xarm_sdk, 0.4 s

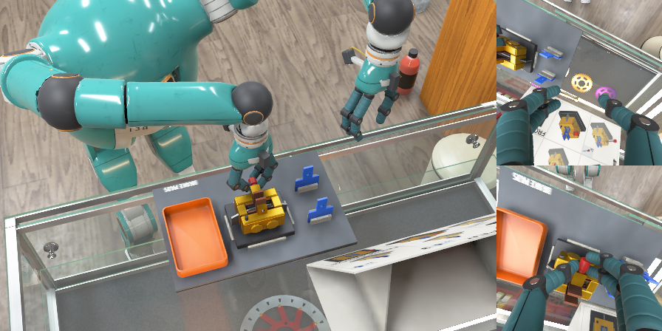R 509 38 91, -1 -1 -100, -11 99 -1, 8, tips 0 -8 144, 12 18 145, -12 16 146. L 570 270 180, 14 -14 -98, -7 99 -15, 56, tips 0 37 146, 12 -36 147, -12 -36 147. Camera 1065 -325 1054, -50 32 -81, 55 83 -1
right.set_servo_cartesian([509.1, 38.2, 91.2, -179.6, -0.5, -173.5])
right.set_gripper_position(51)
right.move_thumb(0.0, -7.8, 143.8)
right.move_index(11.5, 17.7, 145.3)
right.move_middle(-11.5, 16.0, 145.8)
left.set_servo_cartesian([569.7, 269.9, 179.7, -171.2, 7.5, -174.6])
left.set_gripper_position(375)
left.move_thumb(0.0, 37.1, 145.6)
left.move_index(11.5, -35.6, 146.6)
left.move_middle(-11.5, -35.6, 146.6)

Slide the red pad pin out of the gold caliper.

right.set_servo_cartesian([503.4, 40.1, 92.3, -179.6, -0.4, -173.5])
right.set_gripper_position(0)
right.move_thumb(0.0, 8.6, 134.8)
right.move_index(11.5, 6.4, 141.7)
right.move_middle(-11.5, -1.0, 138.8)
left.set_servo_cartesian([569.7, 270.0, 179.6, -171.2, 7.5, -174.6])
left.set_gripper_position(376)
left.move_thumb(0.0, 37.4, 145.7)
left.move_index(11.5, -35.7, 146.5)
left.move_middle(-11.5, -35.7, 146.5)
